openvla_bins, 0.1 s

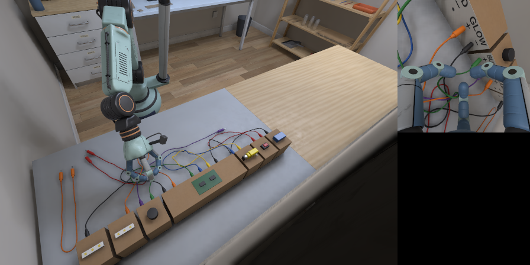R -158 153 597, 31 91 26, -51 39 -77, 26, tips 0 -22 133, 17 10 133, -18 10 133. Base. Camera 636, 6 -63 -78

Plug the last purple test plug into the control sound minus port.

142 114 134 131 114 125 44 128 128 128 128 128 128 128 128 128 128 128 128
